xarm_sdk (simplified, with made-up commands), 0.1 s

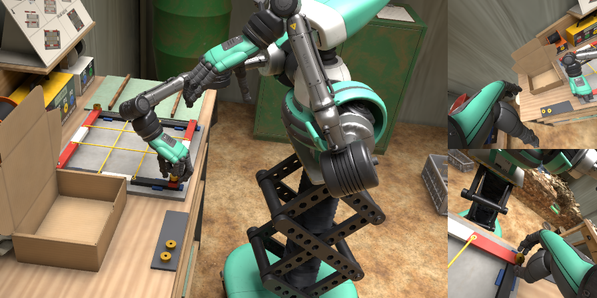R 471 119 920, 0 0 -100, -93 37 0, 30, tips 15 24 125, 23 69 126, 6 69 125, -10 40 66, -22 39 59. L 412 324 1268, 0 0 -100, -100 0 0, 96, tips 15 12 123, 21 -106 124, 4 -106 125, -13 -107 122, -28 -104 102. Base. Camera 589 1151 1701, -20 -81 -55, -98 18 9
right.set_servo_cartesian([471.3, 118.9, 920.3, -179.8, 0.0, -111.6])
right.set_gripper_position(263)
right.move_thumb(14.7, 24.3, 124.8)
right.move_index(23.3, 69.2, 125.6)
right.move_middle(6.3, 68.9, 125.2)
right.move_ring(-9.8, 40.2, 65.9)
right.move_little(-21.6, 39.2, 59.2)
left.set_servo_cartesian([412.5, 324.2, 1267.7, -179.9, -0.2, -90.0])
left.set_gripper_position(850)
left.move_thumb(15.0, 12.0, 123.1)
left.move_index(21.1, -105.7, 124.2)
left.move_middle(4.0, -106.2, 125.3)
left.move_ring(-12.6, -106.9, 121.5)
left.move_little(-28.1, -104.4, 102.2)
base.move(0.0, 0.0, 0.0)

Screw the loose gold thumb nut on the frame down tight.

right.set_servo_cartesian([471.4, 117.3, 919.9, -179.4, -0.2, -111.7])
right.set_gripper_position(261)
right.move_thumb(14.9, 25.0, 124.3)
right.move_middle(6.3, 69.0, 125.3)
right.move_ring(-9.8, 40.3, 65.6)
right.move_little(-21.4, 39.1, 59.2)
left.set_servo_cartesian([412.7, 323.3, 1267.9, -179.9, -0.2, -90.0])
base.move(-0.1, -0.1, 0.0)
